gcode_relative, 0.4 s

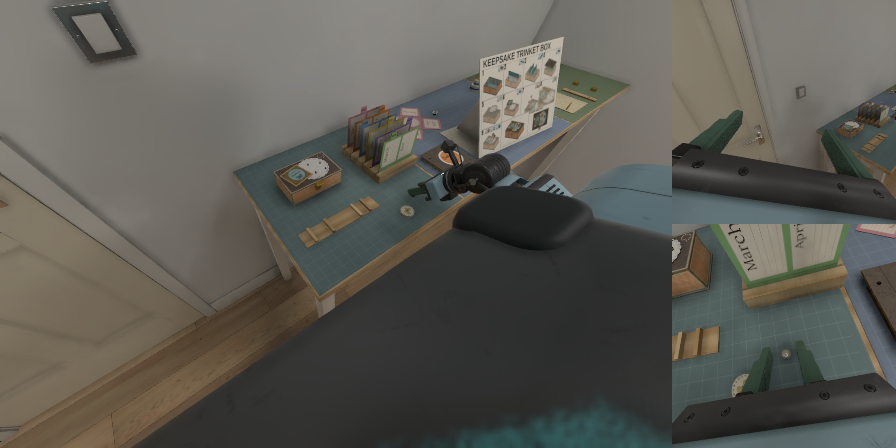R 448 -529 33, 67 2 -74, 3 -100 1, 33. L 338 432 551, 87 -48 -7, -47 -79 -39, 110. Base. Head -34 53. Camera 161 -42 533, 50 -34 -80, -56 -83 0

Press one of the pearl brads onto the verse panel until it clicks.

T1 G91 G1 X5.4 Y0.1 Z-12.9
